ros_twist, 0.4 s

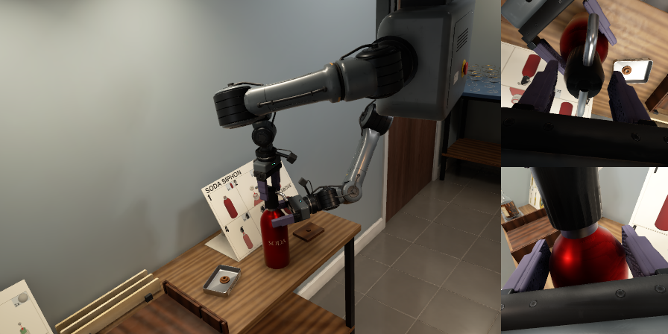R 424 176 978, 68 72 -9, 73 -69 0, 87. L 422 174 1072, 0 0 -100, 2 100 0, 63. Base. Camera -288 1211 1768, 54 -72 -43, -82 -56 -11

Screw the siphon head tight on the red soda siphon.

right_twist: {linear: {x: 0.000, y: 0.000, z: 0.000}, angular: {x: 0.00, y: 0.00, z: 0.00}}
right_gripper: {position: 0.077}
left_twist: {linear: {x: -0.001, y: 0.000, z: -0.077}, angular: {x: 0.00, y: -0.02, z: 0.21}}
left_gripper: {position: 0.063}
cmd_vel: {linear: {x: 0.000, y: 0.000}, angular: {z: 0.000}}
